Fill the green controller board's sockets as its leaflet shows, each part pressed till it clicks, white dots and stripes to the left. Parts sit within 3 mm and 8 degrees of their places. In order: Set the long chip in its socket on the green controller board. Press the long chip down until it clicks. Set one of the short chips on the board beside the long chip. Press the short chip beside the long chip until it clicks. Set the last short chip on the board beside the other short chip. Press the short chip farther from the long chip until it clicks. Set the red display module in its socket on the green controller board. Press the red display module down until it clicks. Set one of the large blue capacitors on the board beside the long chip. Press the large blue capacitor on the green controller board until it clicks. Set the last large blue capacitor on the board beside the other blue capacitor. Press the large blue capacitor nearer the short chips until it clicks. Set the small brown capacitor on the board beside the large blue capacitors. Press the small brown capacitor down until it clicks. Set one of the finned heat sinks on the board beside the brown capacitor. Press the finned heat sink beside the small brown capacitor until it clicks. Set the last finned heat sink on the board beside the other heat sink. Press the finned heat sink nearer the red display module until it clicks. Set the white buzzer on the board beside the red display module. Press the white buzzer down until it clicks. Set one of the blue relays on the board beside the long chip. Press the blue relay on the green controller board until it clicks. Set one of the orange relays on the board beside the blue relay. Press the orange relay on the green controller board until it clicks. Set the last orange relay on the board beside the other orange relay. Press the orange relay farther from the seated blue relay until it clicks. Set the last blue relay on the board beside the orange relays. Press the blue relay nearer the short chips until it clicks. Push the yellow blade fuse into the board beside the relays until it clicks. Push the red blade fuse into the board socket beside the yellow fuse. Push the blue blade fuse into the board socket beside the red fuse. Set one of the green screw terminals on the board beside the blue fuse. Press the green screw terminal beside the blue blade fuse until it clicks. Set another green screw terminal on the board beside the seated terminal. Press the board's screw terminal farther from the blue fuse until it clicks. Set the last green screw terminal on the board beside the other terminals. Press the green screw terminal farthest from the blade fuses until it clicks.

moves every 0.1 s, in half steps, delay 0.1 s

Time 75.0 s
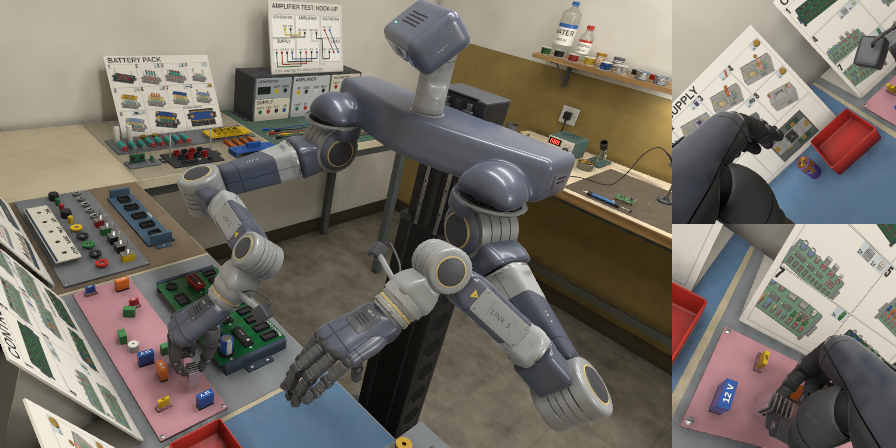C528 R461670419500600500413500451004t515534624i516562625m506543572r490540564l479539557e447625500 L516638385483598491586520547096t515512623i521394624m504394625r487393622l472396602e611637391

R479450592500488500500m500500497r500500497e469484589
R475466607500486500500m500500497l500500498e474492613
R474484613500486500500m500500497r500500497l500500498e485500630
R474498613500486500500e499504641
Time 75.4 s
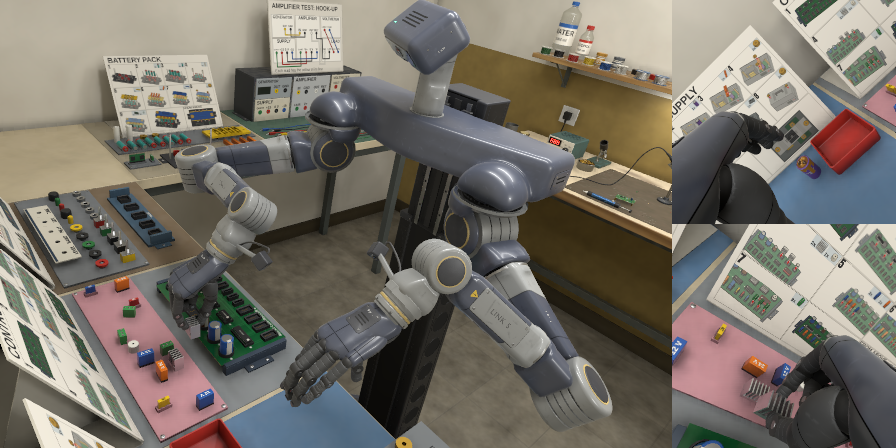C528 R456661439499600500418499443004t515534624i516562625m506543568r491540561l479540555e440621519 L516638386483598491586520547096t515512623i521394624m504394625r487393622l472396602e611637391

R476516605500486498500m500500497r500501497l500501498e518514639
R480530594502488498500e528512627
R486538567502492500500m500500497l500501498
R492540537500496500500m500501498r499501499
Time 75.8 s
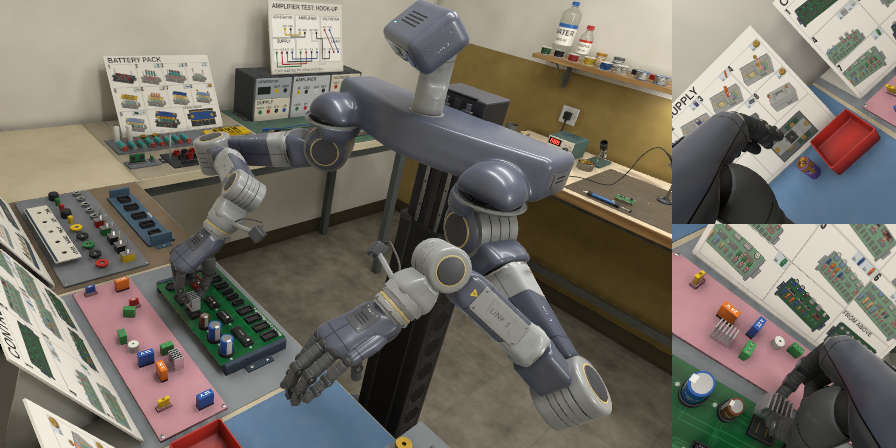C528 R451664458500600500423500436004t515534624i516562625m507544566r491541558l479540553e443623549 L516638386483598490586520547096t515512623i521394624m504394625r487393622l472396602e611637391

R497526514
hold
Rm500501499r500501499l500501499
hold
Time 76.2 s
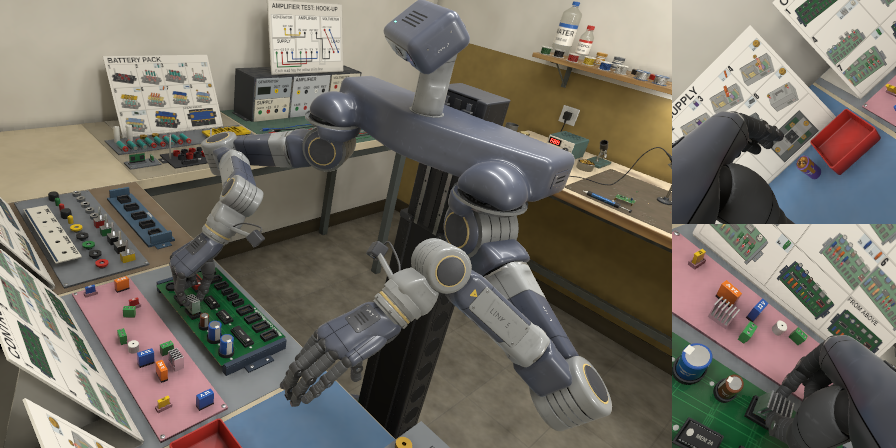C528 R450670463500600500424500435005t515534624i516562625m507544564r490542557l478541551e447626556 L516638386483598490586519547096t515512623i521394624m504394625r487393622l472396602e611637391

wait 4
R500500502
hold
hold
R502498500
R502500500500502500500
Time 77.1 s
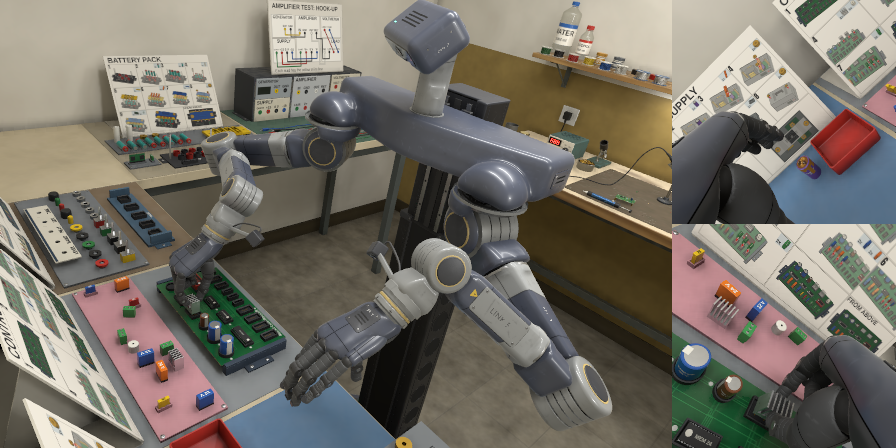C528 R450670463500600500424500435005t515534624i516562625m507545563r490542556l478542551e447626556 L516638386483598490586520547096t515512623i521394624m504394625r487393622l472396602e611637391

R504504501502506500500
R506506501502506500500
R504506501
R502506502t501505499i501495499
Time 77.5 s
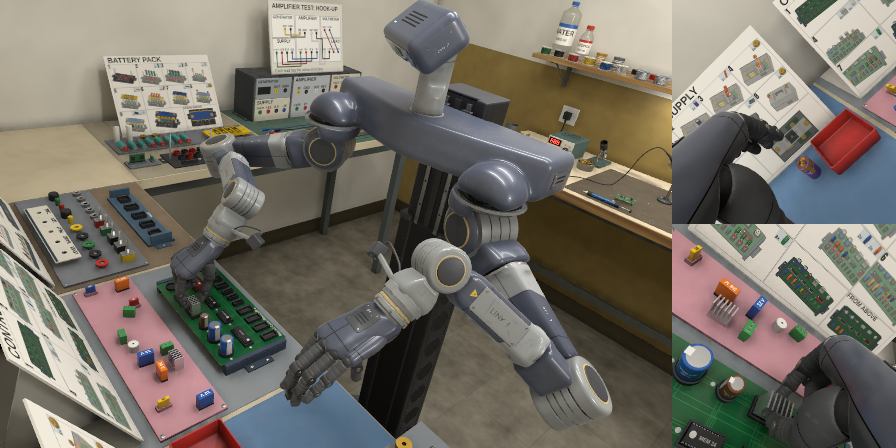C528 R451671463500600501422500437005t515534624i516562625m507545563r490542556l478542551e446627554 L516638386483598490586520547096t515512623i521394624m504394625r487393622l472396602e611637391

R500506502t499500500i500499500
Rt500498500i500501500
Rt500497500i500503500
Rt500497500i500504500
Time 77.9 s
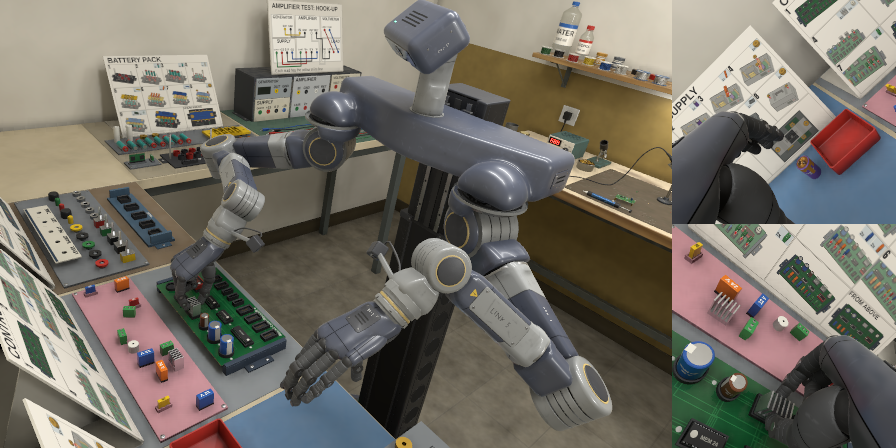C528 R450672463500600501422500437007t515532624i516563625m507545563r490542556l478542551e447627555 L516638386483598490586520547096t515512623i521394624m504394625r487393622l472396602e611637391

Rt500497500i500504500
R502496502t500496500m500499504r500499502l500499501
Rt500496500m500499506r500498506l501498505
R502488502t500492500i499505500l500498504
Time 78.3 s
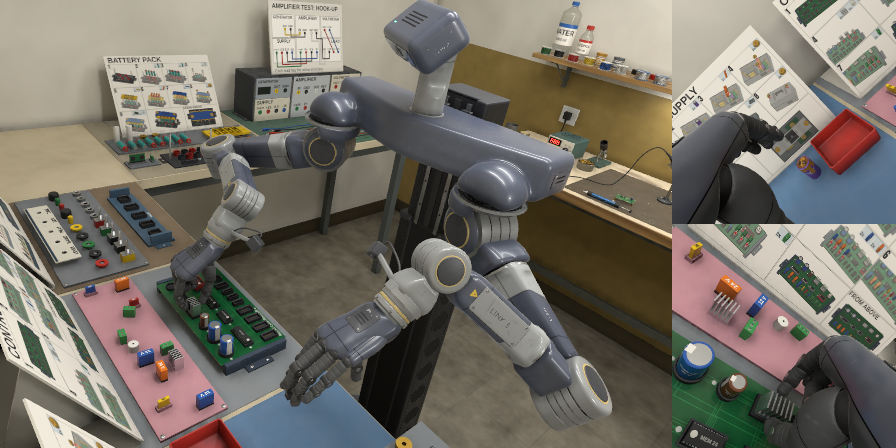C528 R450672463500600501422500437013t514528624i516567625m507545565r490542557l478541551e447627555 L516638386483598490586520547096t515512623i521394624m504394625r487393622l472396602e611637391

R502474500i499505500m500500506l501499506
R507470506m500499505r500500502l500499504
R517480514t501498500i500502500r500500502l501499504
R524494521m500500502r500500502l500500502e502494511
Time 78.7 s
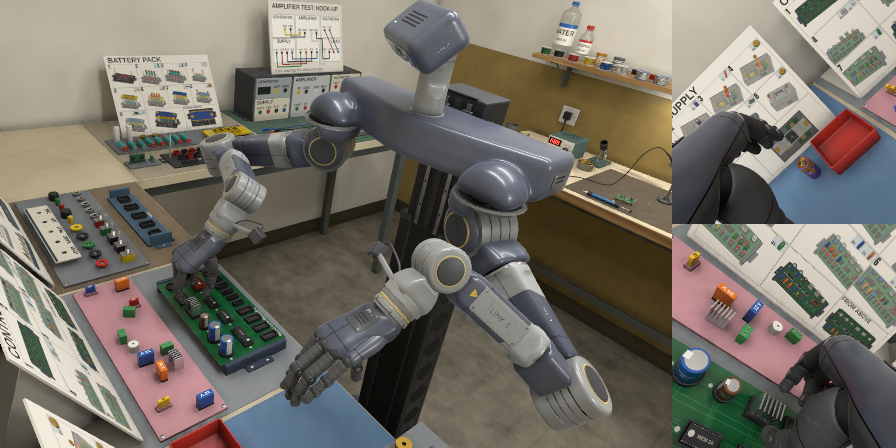C528 R451668463500600501422500437022t514521624i515572625m507544571r490540562l479539557e446626554 L516638386483598490586520547096t515512623i521394624m504394625r487393622l472396602e611637391

R526502522m500500502r500500502
R519510518r500500502l500500501
R510518510r500500502
R503522505
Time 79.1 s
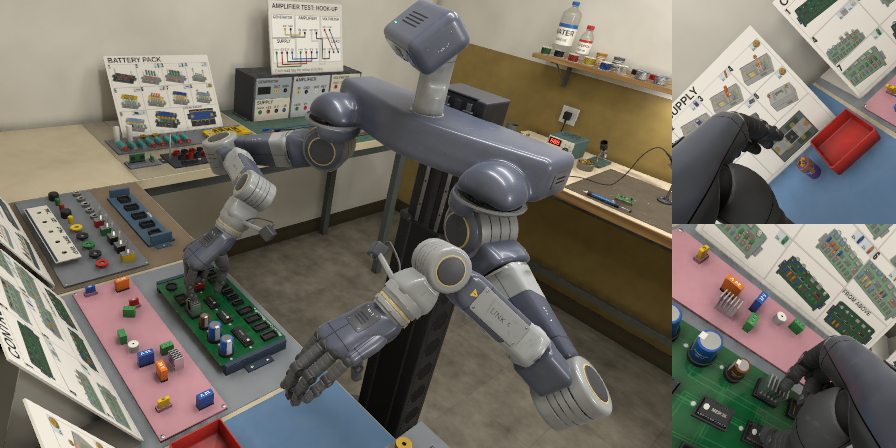C528 R456668467500600500422500437022t515521624i515573625m507543574r490540565l478539559e447626557 L516638386483598490586520547096t515512623i521394624m504394625r487393622l472396602e611637391

R501526504500500498500
R501534504i500501501
R503538505i500502502
R503540507
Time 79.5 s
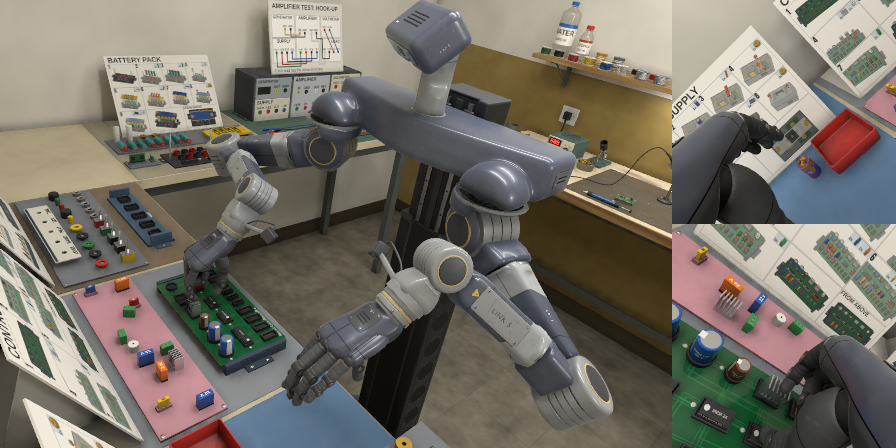C528 R455669467497600497422496437021t515521624i515570623m507543574r490540566l479539560e448627559 L517638386483598490586520547096t515512623i521394624m504394625r487393622l472396602e611637391

Ri501504503
R503540507i501505503
Ri501506503
hold
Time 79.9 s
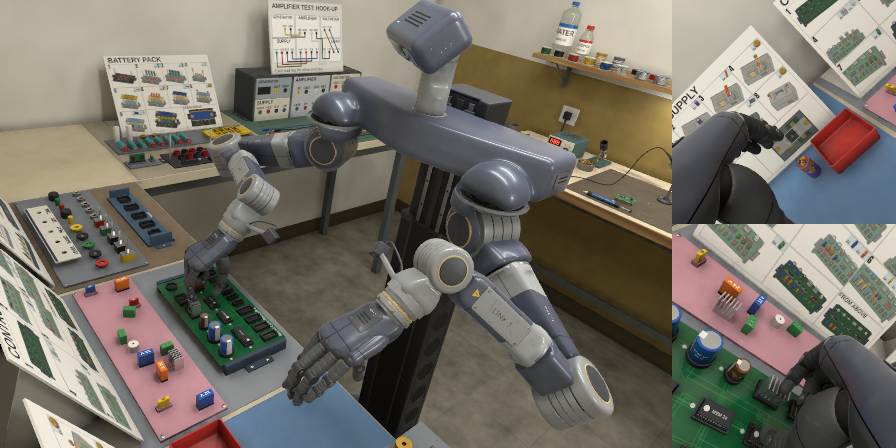C528 R455669467496600496422494437021t515521624i515570624m507543574r490540566l479539560e449628559 L517638386483598490586520547096t515512623i521394624m504394625r487393622l472396602e611637391

R503526505i501507503
R503500503i501507503e489488485
R500486492508490491500t500503500i501500501
R495482474505472495500t500502500i500498499
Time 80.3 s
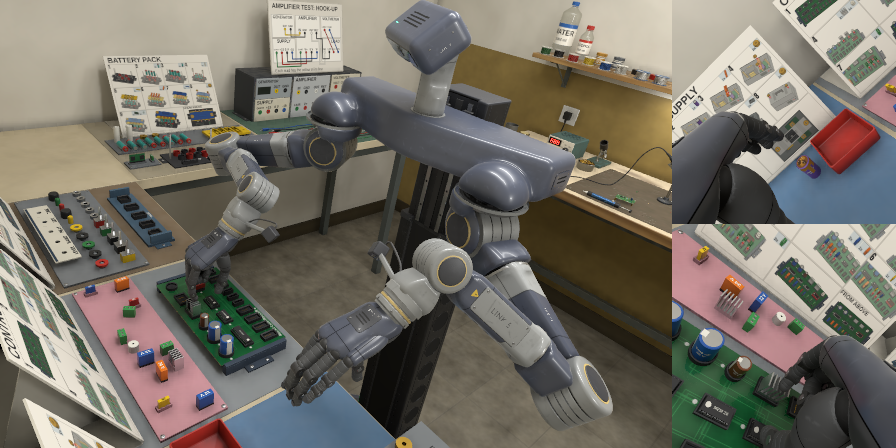C528 R456668468498600499423498437024t515521624i515575627m507543574r490540566l479539560e448627558 L516638386483598490586520547096t515512623i521394624m504394625r487393622l472396602e611637391

R496484462502456498500
R498488453500442498500
R497494448500434498500e486464491
R493498445498432500500e483464482
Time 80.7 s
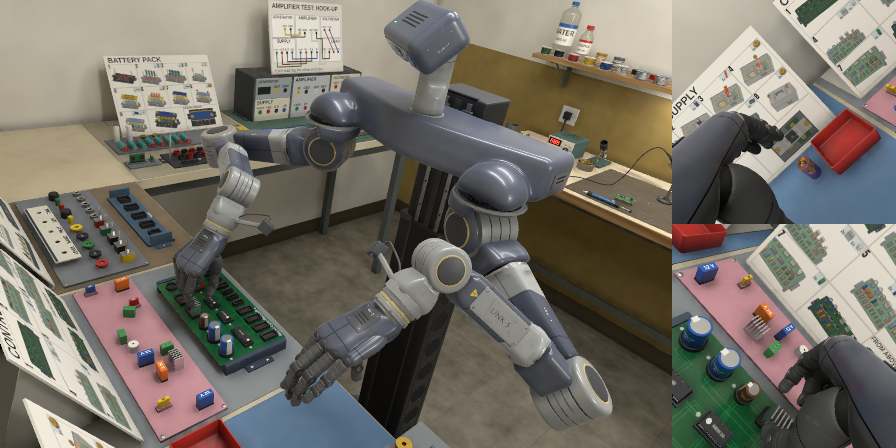C528 R455666458500600501450501413020t515522624i515571625m507543574r490540566l479539560e445622557 L516638386483598490586520547096t515512623i521394624m504394625r487393622l472396602e611637391

R492500443498432500500
R492498443498432500500
R492500443498432500500
R494502443498432500500
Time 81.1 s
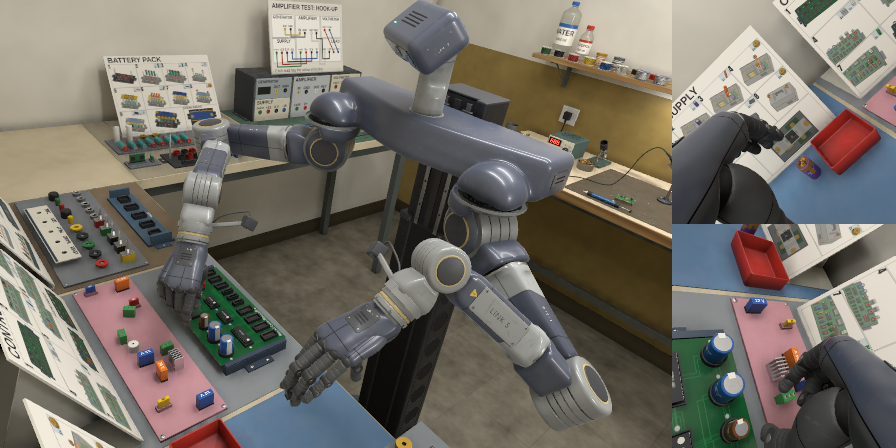C528 R453666446500600501499501400020t515522624i515571625m507543574r490540566l479539560e441615550 L516638386483598490586520547096t515512623i521394624m504394625r487393622l472396602e611637391

R495506446498432500500
R495508448498434500500
R495512454498442500500
R495518464500454502500e500508431
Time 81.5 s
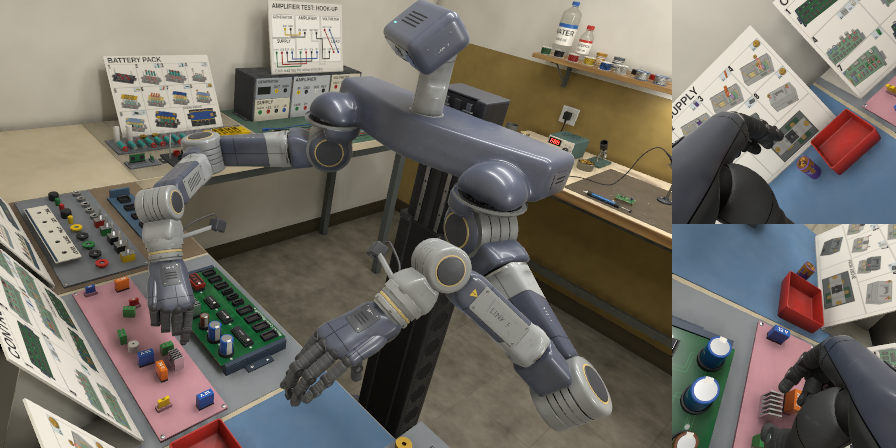C528 R451667434501600500547500411020t515522624i515571625m507543574r490540566l479539560e439619534 L516638386483598490586520547096t515512623i521394624m504394625r487393622l472396602e611637391

R496516479500470502500
R500506492
R502500500
hold
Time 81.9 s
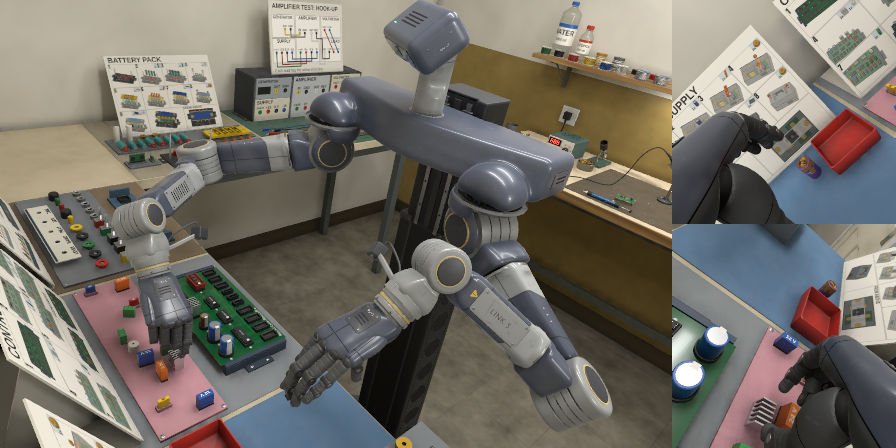C528 R451670429500600501562500421020t515522624i515571625m507543574r490540566l479539560e439620524 L516638385483598490586520547096t515512623i521394624m504394625r487393622l472396602e611637391

hold
R500510502500496500500
R497522503498492500500
R499528504498492500500
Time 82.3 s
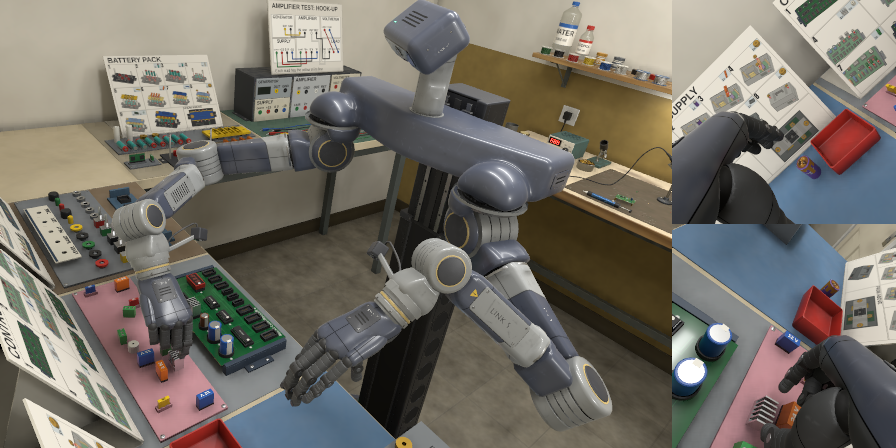C528 R451671429500600501563501422020t515522624i515571625m507543574r490540566l479539560e440620524 L516638386483598490586520547096t515512623i521394624m504394625r487393622l472396602e611637391

R500526502t500504500i500496500
R502520502
R502512502t500504500i500496500
Rt500504500i500495500
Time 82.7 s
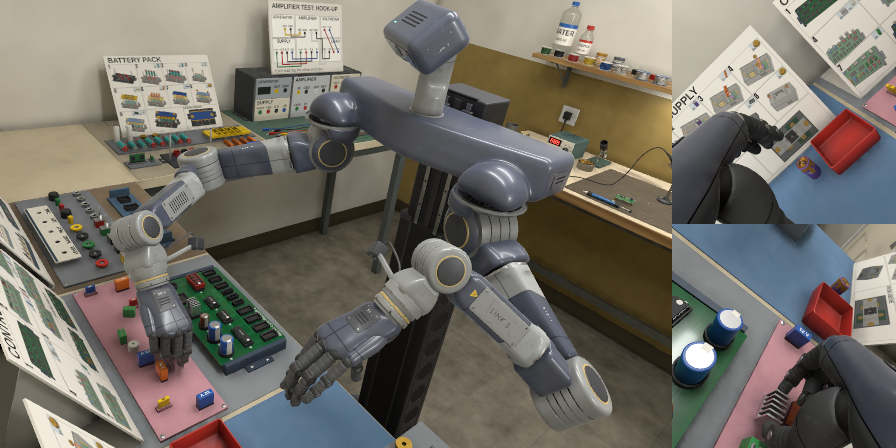C528 R450677430500600500565500424015t515526624i515568625m507543574r490540566l479539560e441624523 L516638386483598490586520547096t515512623i521394624m504394625r487393622l472396602e611637391

Rt500504500
Rt500501500i500498500
R500496502t500506498i501495498m500500499r500500499l500500499
R501478504t500510497i501490497m500500497r500500497l501500497
R499458512t500511497i501489497e492474510
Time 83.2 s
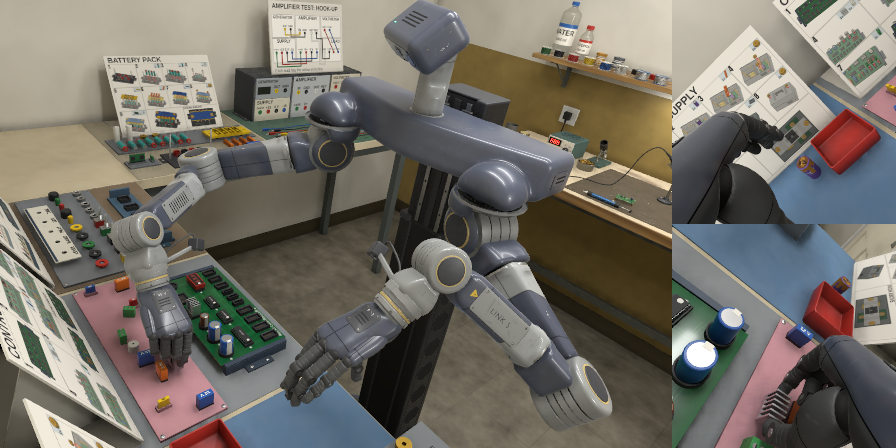C528 R450677430500600500565500424013t515527625i515567626m507543574r490540566l478539560e441624524 L516638386483598490586520547096t515512623i521394624m504394625r487393622l472396602e611637391

R494446538t501511497m500500497r500500497l501501497
R488446567m500500497r500500497l501501497
R485456589m500500497
R482468603i502489497m500500497r500500497l500500498e508492588
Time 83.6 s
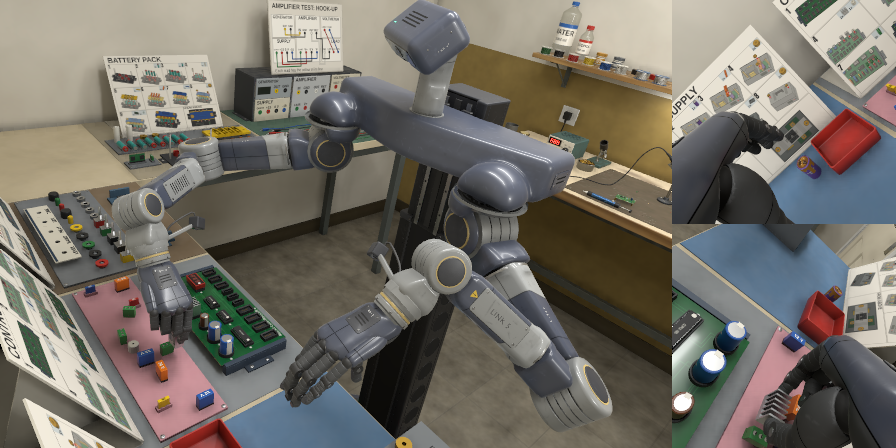C528 R449667437500600500565500424012t515528624i515566625m507543570r490540562l479540556e439619531 L516638385483598491586520547096t515512623i521394624m504394625r487393622l472396602e611637391

R481484610t501510498m500500497r500500497l500500498e517496594
R481496610e526504591
R482508603m500500497r500501497l500501498e532512582
R485520589e533516568
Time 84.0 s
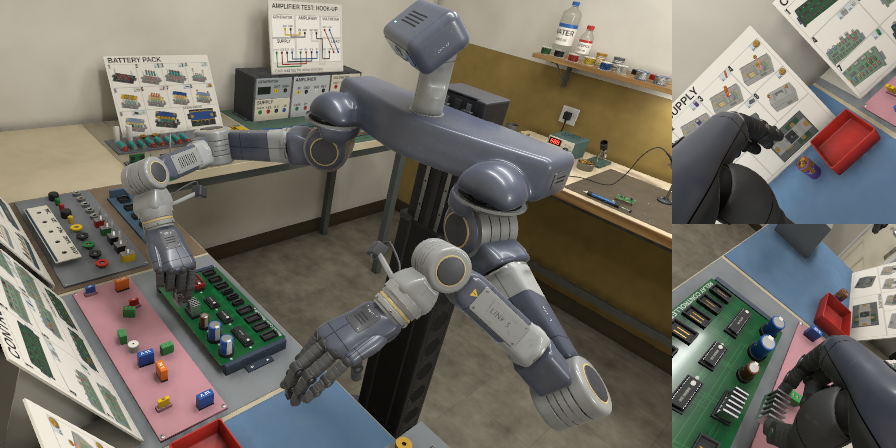C528 R445662457500600499565500424012t515528624i515566625m507543567r490540559l479540554e443619552 L516638386483598490586520547096t515512623i521394624m504394625r487393622l472396602e611637391

R492534556e524518540
R497540522m500501498r499501499l500501499
R499528504
hold
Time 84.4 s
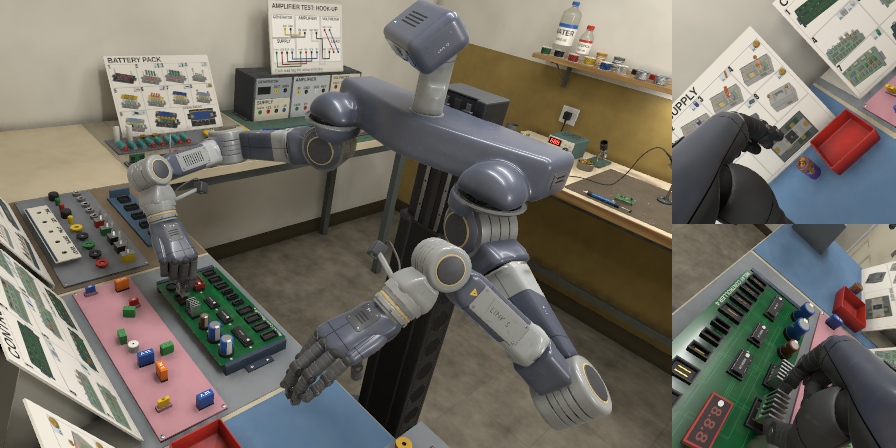C528 R442668473500600499565499424012t515528624i515566625m507543565r490541557l479541552e449623562 L516638386483598490586520547096t515512623i521394624m504394625r487393622l472396602e611637391

Rr500502499
hold
hold
hold
R502502500502502500500
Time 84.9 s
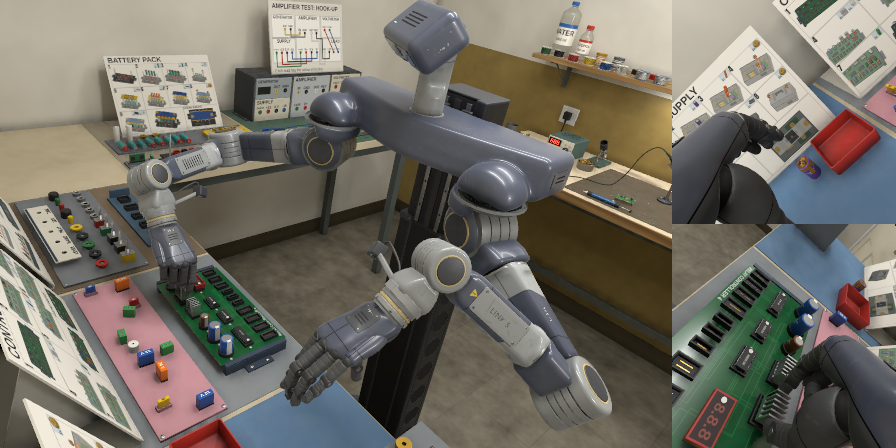C528 R442670473500600500565500424013t515528624i515566625m507544563r490543556l478542551e449624562 L516638386483598490586520547096t515512623i521394624m504394625r487393622l472396602e611637391

R500504500502504498500
R500504500
R502506502t501508498i501492498
R502506502t500503499i500497499
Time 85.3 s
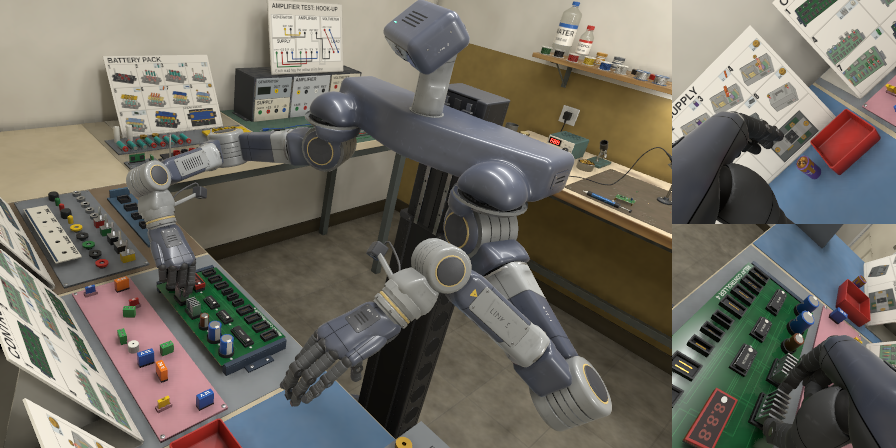C528 R442671473501600501564500423013t515528624i515566625m507544563r490543556l478542551e449624562 L516638386483598490586520547096t515512623i521394624m504394625r487393622l472396602e611637391

R502506500t500499500i500501500
Rt500498500i500502500
Rt500497500i500503500
R502498502t500496500i500504500
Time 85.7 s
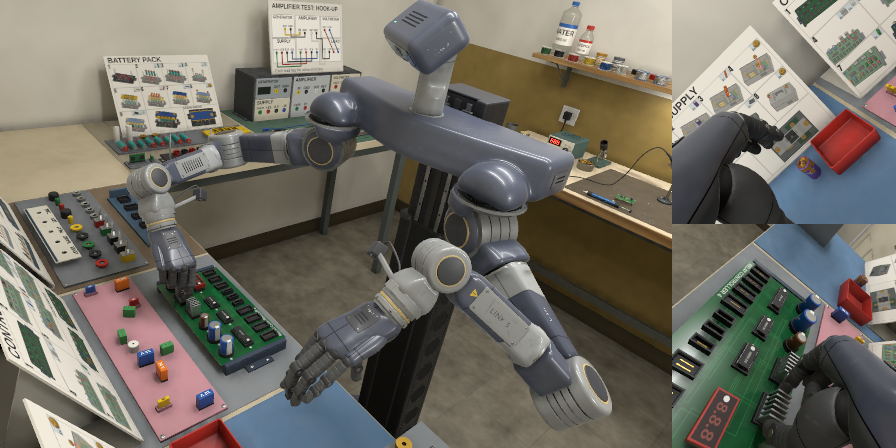C528 R442672473501600501564500423015t515526624i515568625m507544563r490543556l478542551e449625562 L516638386483598490586520547096t515512623i521394624m504394625r487393622l472396602e611637391

R502496502t500495500i500504500m500499505r500498504l500499501
Ri500503500m500500506l501498505
R502494500i500502500m499500506r500498507l500499504
R502480500m499500506r500500504l500499503
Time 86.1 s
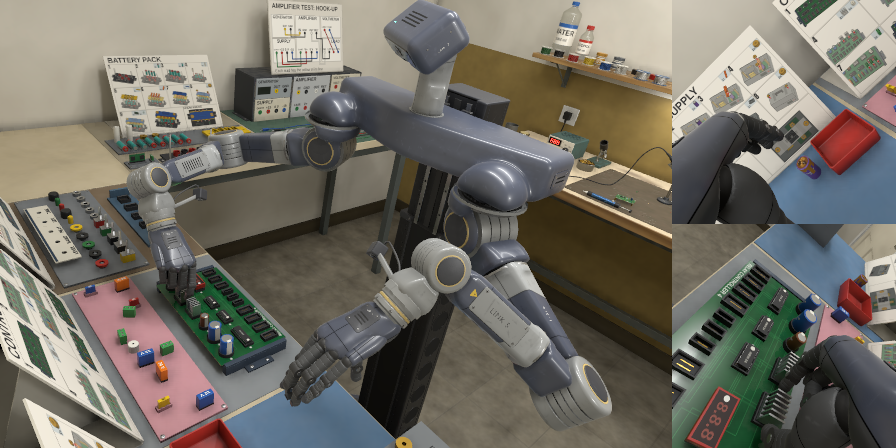C528 R442672473501600501564500423022t515521624i515572625m507544567r490541559l478540553e449625562 L516638386483598490586520547096t515512623i521394624m504394625r487393622l472396602e611637391

R500468502m499499505r500500504l500500502
R493474513r500500502
R485488521m500500502r500500502l500500502e503490513
R480500526498500502500r500500502e505494513
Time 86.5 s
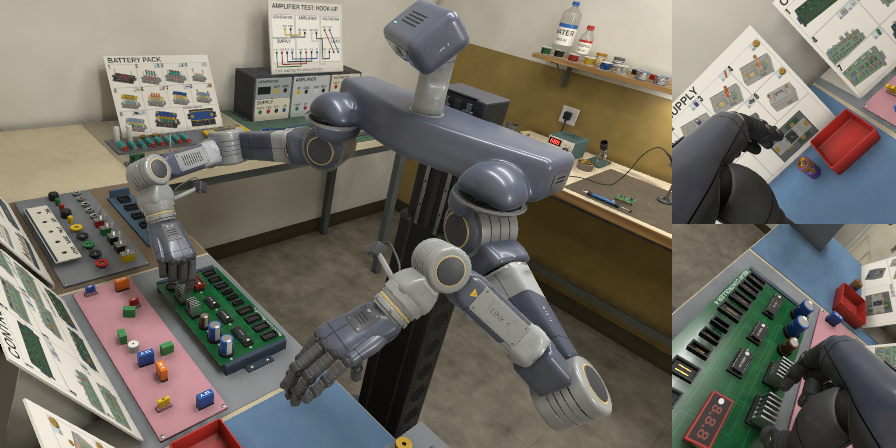C528 R441667474501600501564500423023t515521624i515573625m506543573r490541564l478540556e449623562 L516638386483598490586520547096t515512623i521394624m504394625r487393622l472396602e611637391

R482506525l500500502
R490512516r500499501
R497518505l501500501
R500522502
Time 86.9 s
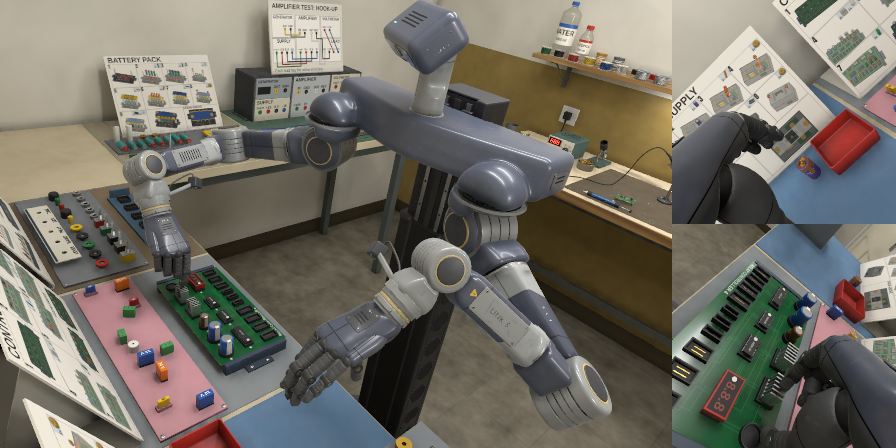C528 R437668478500600500564500423023t515521624i515573625m506543574r490541565l478540558e450623565 L516638386483598490586520547096t515512623i521394624m504394625r487393622l472396602e611637391

R499528504l501499501
R497534505
R494536507i499503502
R494536509
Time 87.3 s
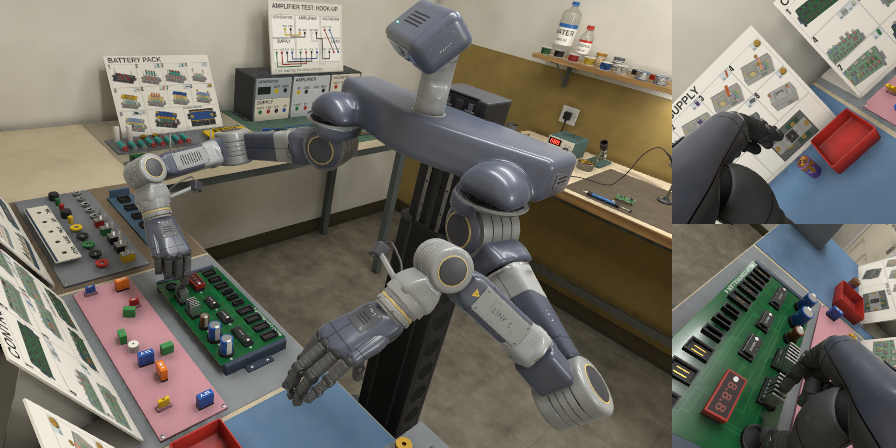C528 R438670478501600497564497423022t515521624i515571624m506543574r490540566l479539560e451625565 L517638386483598490586520547096t515512623i521394624m504394625r487393622l472396602e611637391

hold
Ri500504503
Ri500505503
R494532507
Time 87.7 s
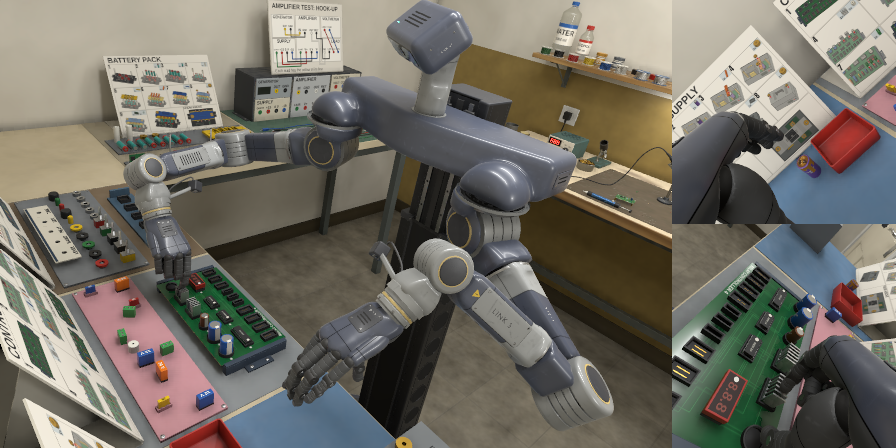C528 R438670478502600496564496423022t515521624i515571624m506543574r490540566l479539560e451625565 L517638386483598490586520547096t515512623i521394624m504394625r487393622l472396602e611637391

R495512503i500506503
R497490497509504504500t500504500i500504502e489476496
R495480474505518503500i500496500
R493478447503536503500t501510499i501488497m500500498r500501498l500501498
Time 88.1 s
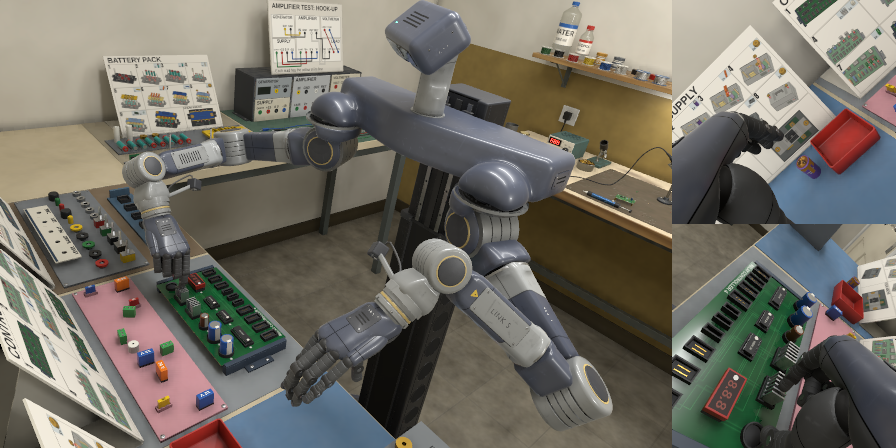C528 R437669478501600499563498423023t515521624i515574627m506543574r490540566l479539560e450624565 L516638386483598490586520547096t515512623i521394624m504394625r487393622l472396602e611637391

R491482429502552502500t501513498i502483496m500500497r500500497l501500497
R485490415502562502500i501488497m500500497r500500497l501500497e478484467
R483498408500566500500t499496501i499505501m500500502r500500502l500500502e474480458
R481502406500568500500m500500502r500500502l500500502e472474451
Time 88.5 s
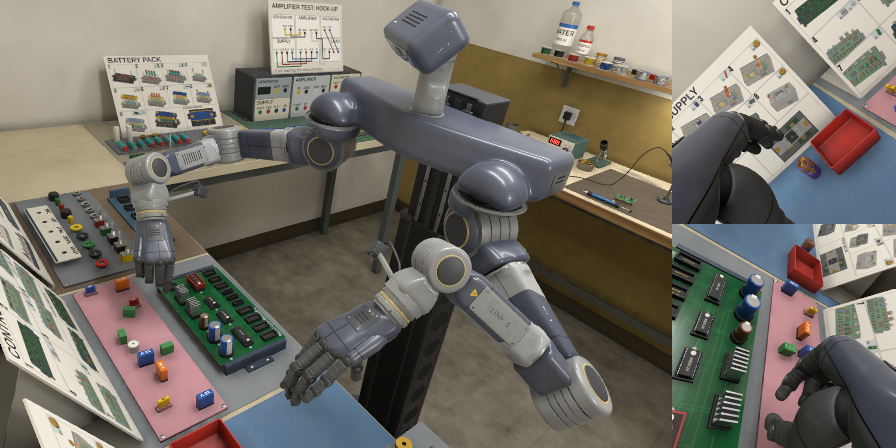C528 R434665463500600500532500405003t516534623i517559623m506543571r490540563l479539557e447621560 L516638386483598490586520547096t515512623i521394624m504394625r487393622l472396602e611637391

R481506408498566502500m500500502e472474441
R481510414498562502500m500500501r500500501l500500501
R486516430498552502500
R490520449500538502500
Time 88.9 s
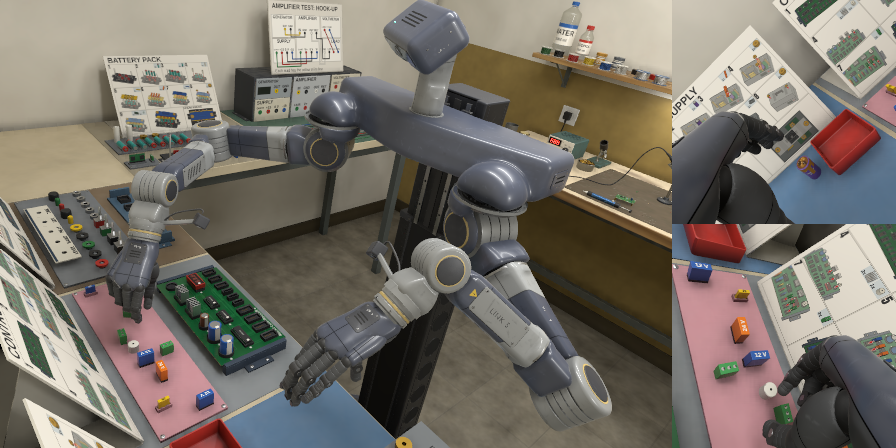C528 R430667444501600500484500401015t515526624i515568625m506543574r490540565l479539559e441615547 L516638386483598490586519547096t515512623i521394624m504394625r487393622l472396602e611637391

R495514474500520502500
hold
R500500502
hold
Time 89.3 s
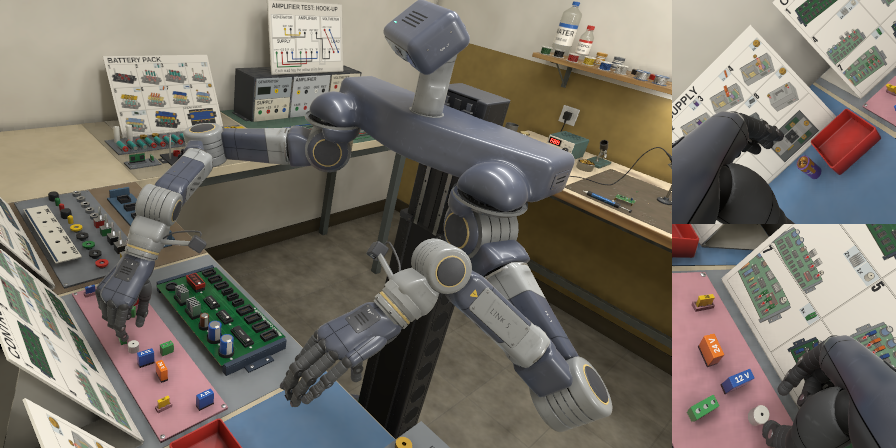C528 R428670436500600500467500406015t515526624i515568625m506543574r490540566l479539560e439615540 L516638386483598490586520547096t515512623i521394624m504394625r487393622l472396602e611637391

R502502502
R502510502
R499518504
R499526504
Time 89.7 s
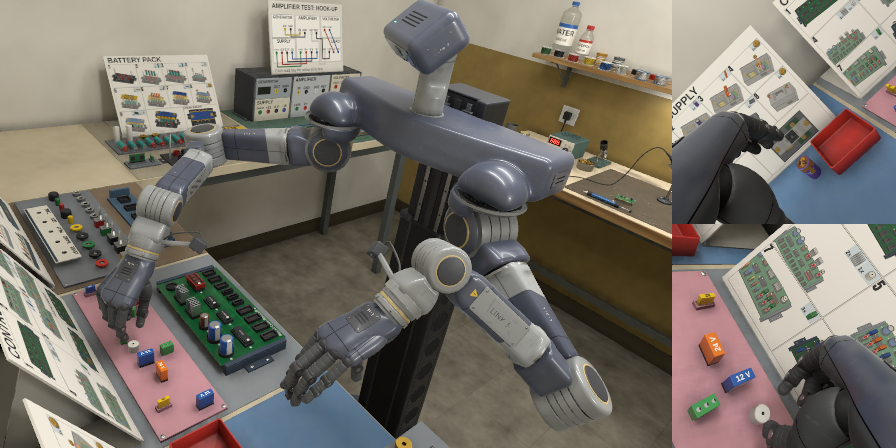C528 R428671436500600500467500405015t515526624i515568625m506543574r490540566l479539560e439616540 L516638386483598490586520547096t515512623i521394624m504394625r487393622l472396602e611637391

R502530502e501510494
R502528502
R502522502t501505500i500497500
R502516502t501506500i500496500
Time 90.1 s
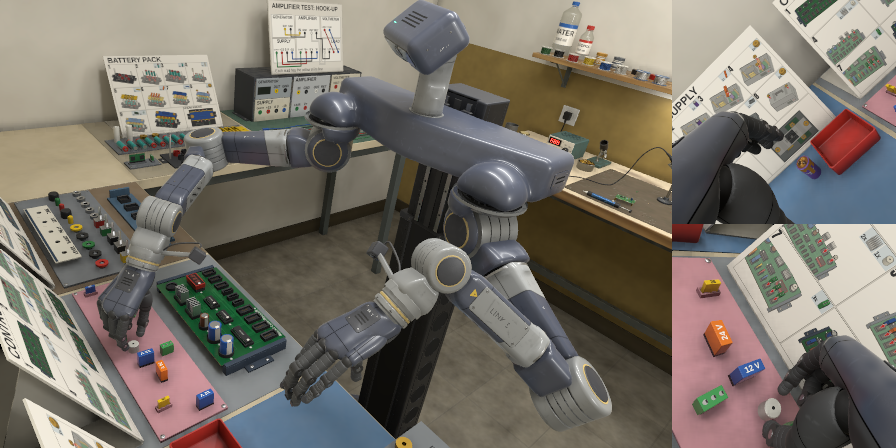C528 R428677437500600500467500405015t515526624i515568625m506543574r490540566l479539560e440619540 L516638386483598490586520547096t515512623i521394624m504394625r487393622l472396602e611637391

R502510500t500506500i500496500
R500504500t500505500i500496500
Rt500504500i500496500
Rt500501500i500499500
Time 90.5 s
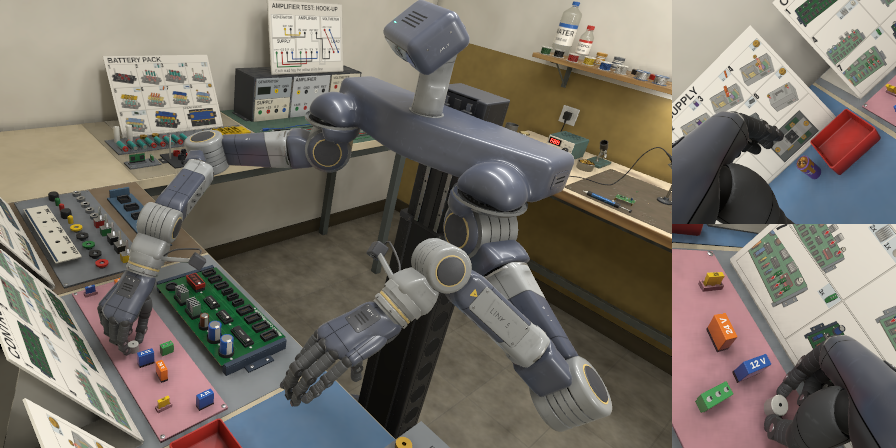C528 R428680437500600500467500406008t515531625i515565625m506543574r490540566l479539560e440620540 L516638386483598490586520547096t515512623i521394624m504394625r487393622l472396602e611637391

R503496505500502500500t500504498i500495498m500500499r500500499l500500499
R505482517t501509497i501491497m500500497r500500497l500500497
R505468534500506500500t501512496i502489497l501500497
R507464565500512500500m500500497r500500497
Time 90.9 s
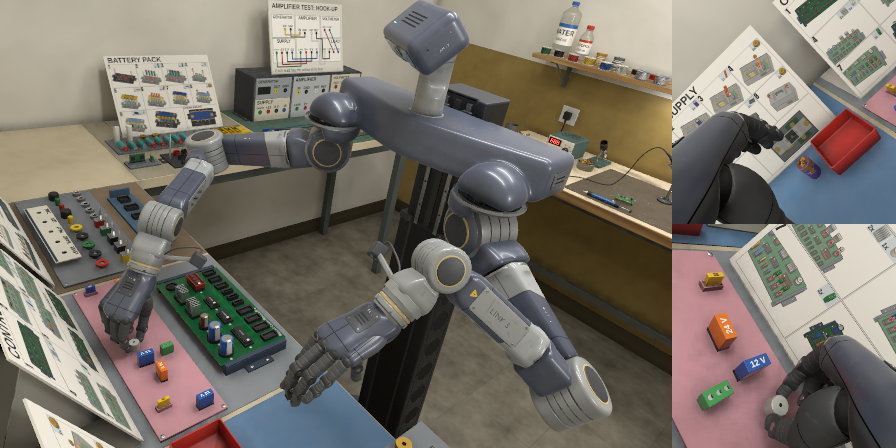C528 R428678438500600500467500406006t515532624i515563625m506543573r490540565l479539559e440620541 L516638386483598490586519547096t515512623i521394624m504394625r487393622l472396602e611637391

R511468594500514500500m500500497r500500497l501501497e521482584
R513478613500518500500i501490497m500500497e534484599
R516488618500520500500t501510497m500500497r500500497e549492608
R516496616500518500500m500500497r500500497l500500498
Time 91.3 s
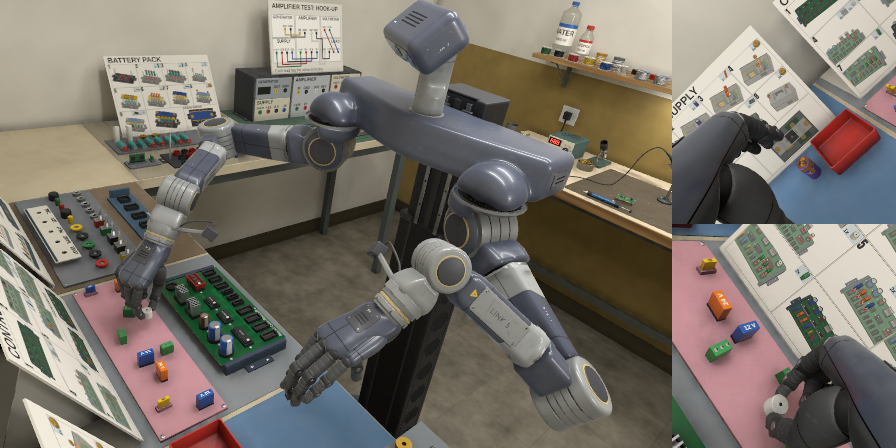C528 R430672456499600499456499410005t515533624i516563625m506543569r490540561l479540555e445616559 L516638386483598490586520547096t515512623i521394624m504394625r487393622l472396602e611637391

R514502607500516498500
R511508584500514498500m500500497r500501497l500500498
R508512559502510498500
R506508532
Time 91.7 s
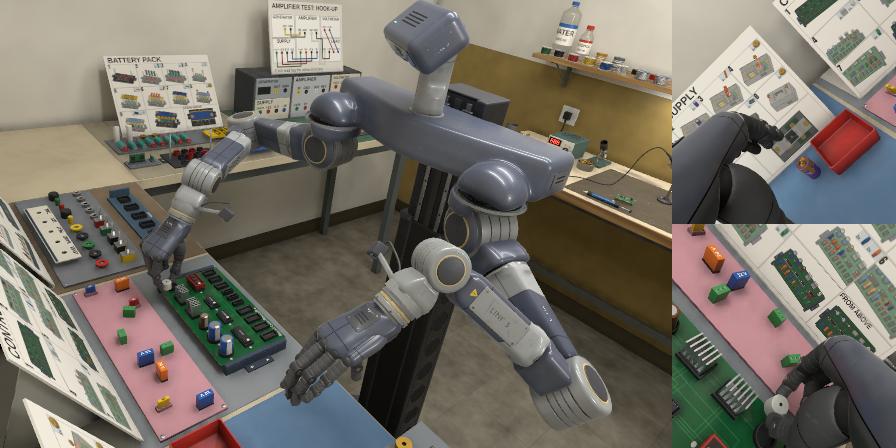C528 R433672479500600499445499416005t515533624i516563625m506543566r491540558l479540553e459617579 L516638386483598490586520547096t515512623i521394624m504394625r487393622l472396602e611637391

Rm500501498r499501499l500501499
R502500500
hold
Rm500501499r500502499l500501499
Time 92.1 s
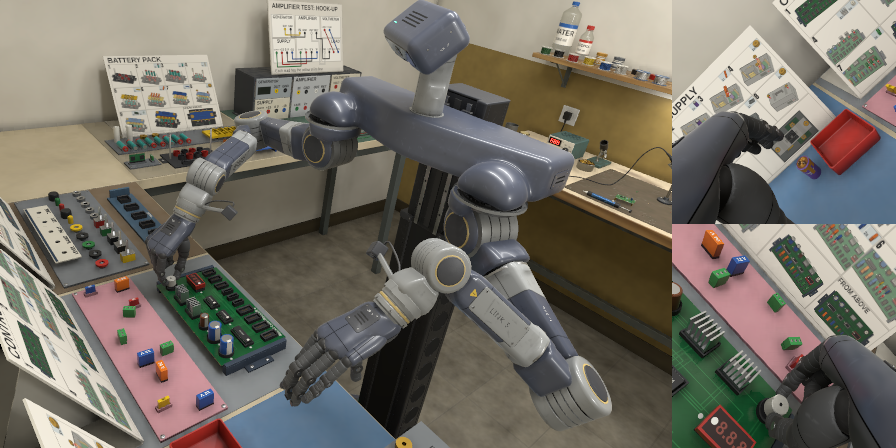C528 R433673483500600500444500417006t515533624i516563625m507544564r490541557l479541552e462617582 L516638386483598490586520547096t515512623i521394624m504394625r487393622l472396602e611637391

R502502502498500498500
R501506504497500495500
R501506504
R500506502t501508498i501492498
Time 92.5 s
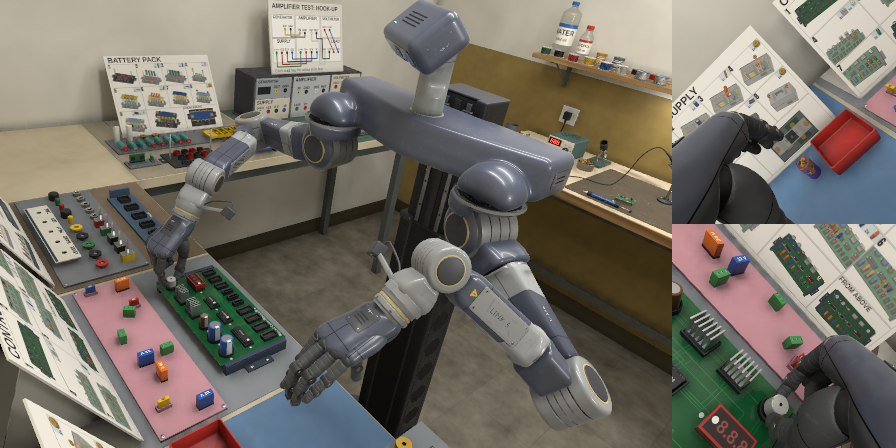C528 R433674483502600499444500417006t515533624i516563625m507545562r490543556l478542551e462618583 L516638386483598490586520547096t515512623i521394624m504394625r487393622l472396602e611637391

R500506500t500503499i500497499
R502506500t500499500i500501500
Rt500498500i500502500
Rt500497500i500504500
